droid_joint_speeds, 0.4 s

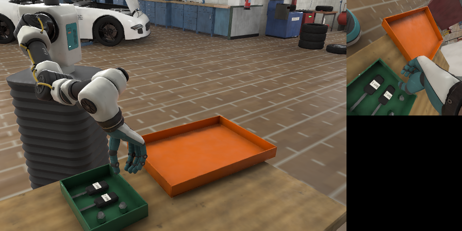R joints 53 41 53 46 -100 -80, 515 -555 75, -2 -30 -95, 51 82 -27, 22, tips 15 28 124, 21 65 125, 4 65 126, -12 66 122, -27 68 109. Torso joints 374. Camera 789 -1182 539, -19 89 -41, 98 22 2

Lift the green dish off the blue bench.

[-0.02, -0.04, -0.18, -0.04, 0.19, -0.12, 0.77, 0.000, 0.000, 0.000, 0.000, 0.000, 0.000, 0.000, 0.000, 0.000, 0.000, 0.000, 0.000, 0.000, 0.000, 0.000, 0.000]
